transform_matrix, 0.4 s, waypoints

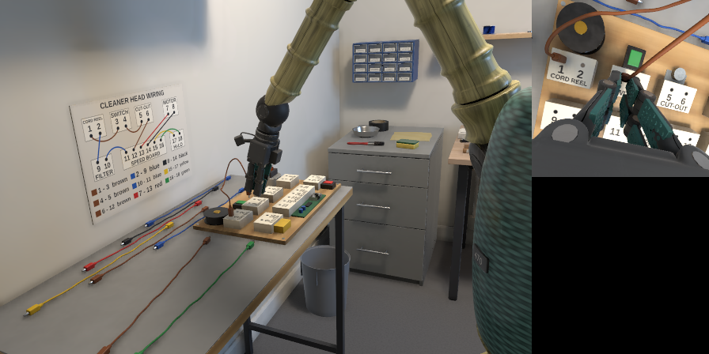R 638 -459 92, 27 -14 -95, -40 -92 2, 11. Camera 500 701 499, 9 -95 -31, -100 -7 -6
matrix: 0.876 -0.396 0.273 0.638 -0.372 -0.918 -0.137 -0.459 0.305 0.018 -0.952 0.092; gripper: 0.011

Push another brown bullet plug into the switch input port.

matrix: 0.877 -0.396 0.273 0.638 -0.372 -0.918 -0.137 -0.461 0.305 0.018 -0.952 0.076; gripper: 0.006
